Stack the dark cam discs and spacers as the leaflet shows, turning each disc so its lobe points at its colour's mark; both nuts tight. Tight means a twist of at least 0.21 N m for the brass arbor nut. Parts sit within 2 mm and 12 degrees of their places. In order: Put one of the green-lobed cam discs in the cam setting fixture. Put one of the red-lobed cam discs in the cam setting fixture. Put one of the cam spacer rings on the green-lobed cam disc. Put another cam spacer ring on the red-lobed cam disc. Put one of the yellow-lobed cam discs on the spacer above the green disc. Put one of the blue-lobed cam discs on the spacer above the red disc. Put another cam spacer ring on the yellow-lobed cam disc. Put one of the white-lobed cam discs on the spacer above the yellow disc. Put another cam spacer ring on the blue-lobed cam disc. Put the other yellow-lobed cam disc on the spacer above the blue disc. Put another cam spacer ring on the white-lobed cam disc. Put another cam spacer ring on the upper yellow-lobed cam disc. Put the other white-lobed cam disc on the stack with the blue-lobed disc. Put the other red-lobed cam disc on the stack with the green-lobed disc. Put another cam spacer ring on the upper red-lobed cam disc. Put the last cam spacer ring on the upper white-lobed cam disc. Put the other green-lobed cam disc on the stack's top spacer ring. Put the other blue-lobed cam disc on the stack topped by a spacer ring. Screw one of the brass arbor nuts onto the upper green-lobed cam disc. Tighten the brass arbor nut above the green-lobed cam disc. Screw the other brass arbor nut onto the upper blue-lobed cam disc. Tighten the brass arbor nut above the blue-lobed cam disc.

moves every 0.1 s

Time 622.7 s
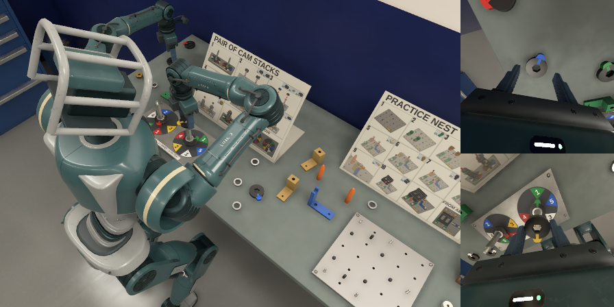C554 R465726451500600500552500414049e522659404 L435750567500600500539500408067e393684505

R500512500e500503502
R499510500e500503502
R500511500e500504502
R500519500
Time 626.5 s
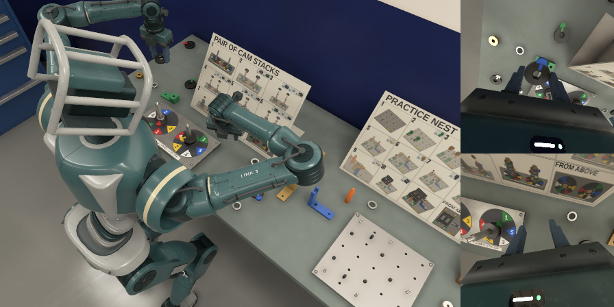C554 R503733439507595532597500477047e544668363 L434718518500600501589500454049e362662499

R547532484510477498500 L500499434499476500500
R542531485507483499500e500524446 L500502434499479500500
R533527489504489499500 L499507437499483500500
R523520493 L499511441499487500500
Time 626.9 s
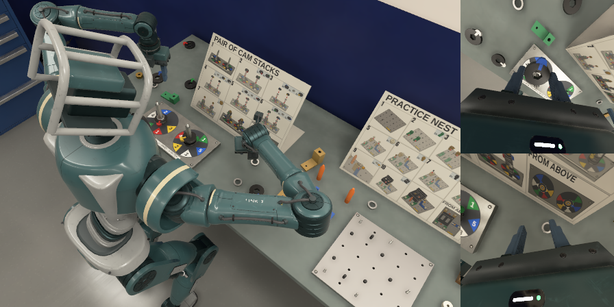C554 R521745432499591542600500504047e546679340 L434718491500600501599500483049e360659497

R514513496501498500500 L500513451499492500500
R506505498 L500512465499496500500
L500509480e506495500
hold
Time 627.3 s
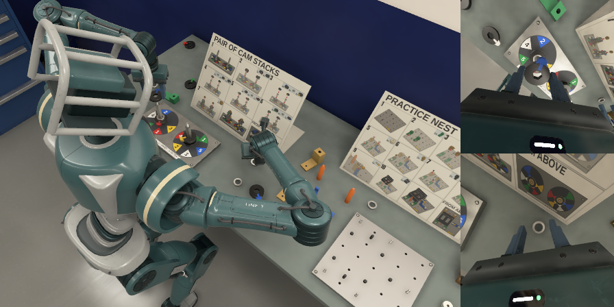C554 R524749431498590543600500506047e545681337 L434723476500600500600500491049e363657497

L501501498
hold
hold
hold
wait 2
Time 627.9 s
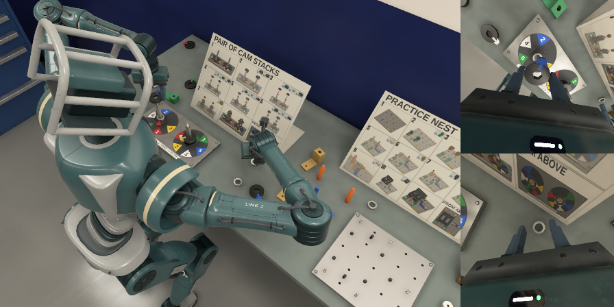C554 R524749431498590543600500505047e545681337 L434723476500600500600500490049e363657497

L500508500
L500516499
R500501500 L500517499500500499500
L500513500
